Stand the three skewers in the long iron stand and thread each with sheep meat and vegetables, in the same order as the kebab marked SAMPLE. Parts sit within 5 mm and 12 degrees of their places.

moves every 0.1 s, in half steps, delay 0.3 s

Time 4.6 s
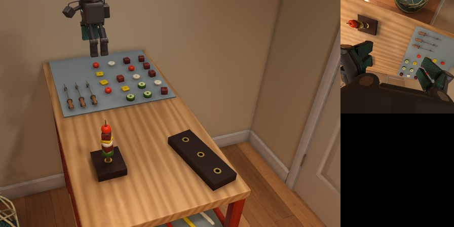C537 R448624500501600500462500592112e414506402

hold
B505500502
B518500507
B532500513
R509506505 B540501516
B537501515
B524500508
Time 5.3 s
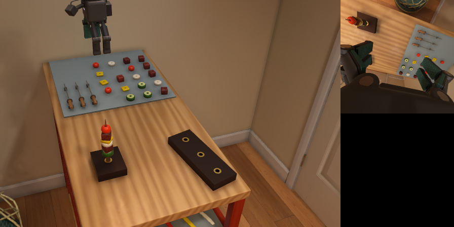C537 R453624506501600501460500592112e421506406

hold
hold
hold
hold
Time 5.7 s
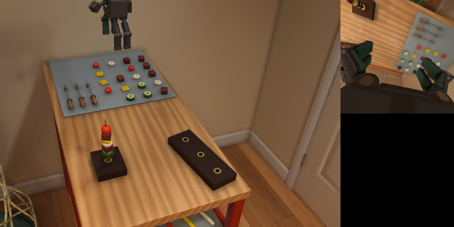C537 R463625515500600500458500591112e432506414

hold
hold
hold
hold
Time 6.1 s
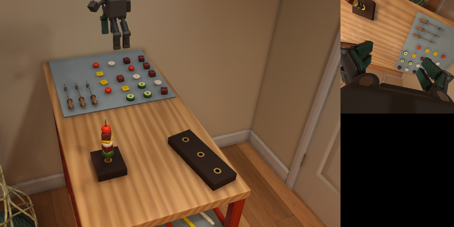C537 R463625515500600500458500591112e432506414

hold
hold
R496500505502500501500
R491502511504500502500
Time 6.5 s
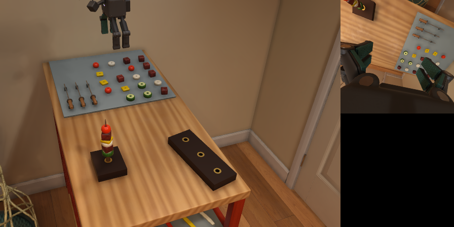C537 R462624515500600500458500591112e432506414

R485504520505500504500e499500508
R480504528509500506500e497498512
R474504537512500507500e501500513
R468506545516500509500e502502516
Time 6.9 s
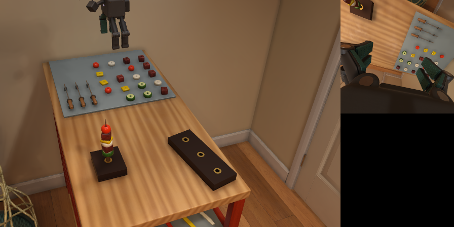C537 R460625517499600503458497591112e432506415

R464508552519500512500e503502519
R458506561521500513500e502504520
R455504568523502512500e503504525
R453504574525504512500e504506528
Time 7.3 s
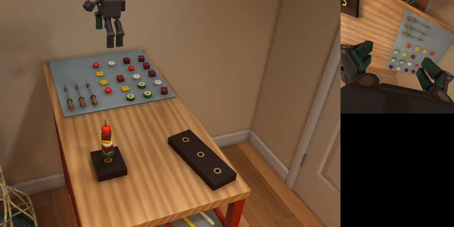C537 R453626528491598515458483589112e432506419

R453502578527506513500e506506528
R453502584529508514500e506508533
R454498587530510512500e505508535
R457496590530512512500e505510535
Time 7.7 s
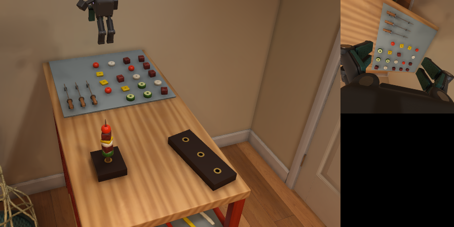C537 R444627541484594530463466586112e433507425

R459496589530516510500e505510536
R466496588530520510500e506512539
R472498586529522508500e506512539
R479500582527526507500e505514541
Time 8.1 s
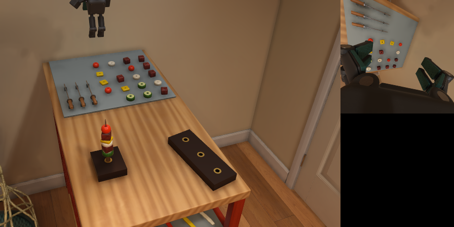C537 R435627560480584550474446580112e433509434

R484504576524530504500e504516543
R494508567521534502500e506516543
R498514558517536500500e505518545
R504522547512536498500e503518546
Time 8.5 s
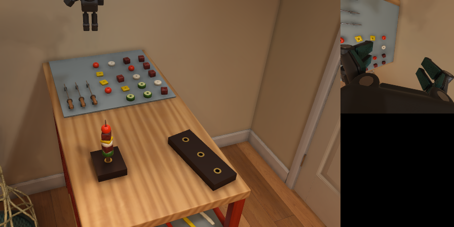C537 R430627578488572568491431572112e433511444

R508532533506538496500e502520548
R509538521500540494500e502520548
R510546506495542491500e500522548
R509552493489542491500e497522549
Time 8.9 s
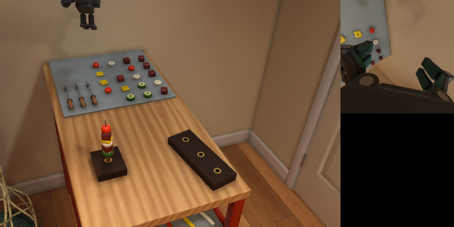C537 R431633589510566574511425565112e432514454

R512554481484542491500e497522549
R520554473480544492500e500524548
R531552467477546493500e503530546
R539550462476548496500e508534544
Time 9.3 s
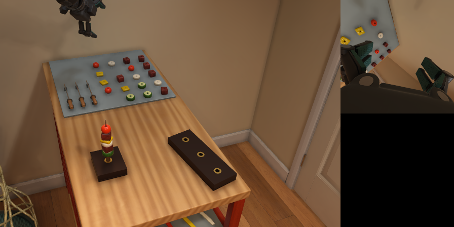C537 R433642588532570564525429566112e432519465

R545546458475550498500e511536541
R540544454472550499500e514540540
R529540449468548500500e515542538
R516538444466544503500e513540538
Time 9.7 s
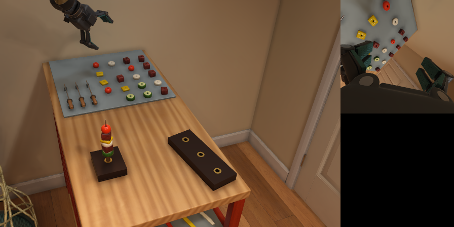C537 R441653580551578536546439565112e434526473

R506534444465542505500e512538535
R495528444465538505500e511538532
R485524446465534507500e509538530
R479520450466530510500e508536527
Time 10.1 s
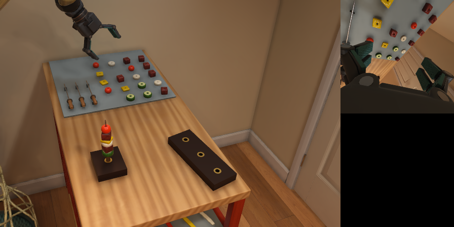C537 R445661568555583500568455558112e438534480

R475514455468526511500e506532526
R473510461469522511500e505530524
R471506466471520512500e506528522
R471502471474518511500e505528519
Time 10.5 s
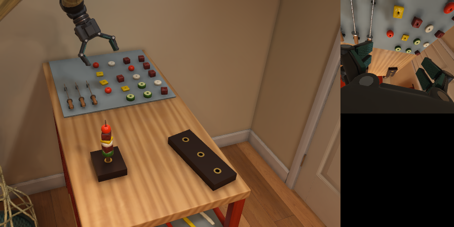C537 R441665558546583468582474550112e440542485

R473500476477514510500
R476498479481512510500
R478496485484510508500
R483496489486508507500
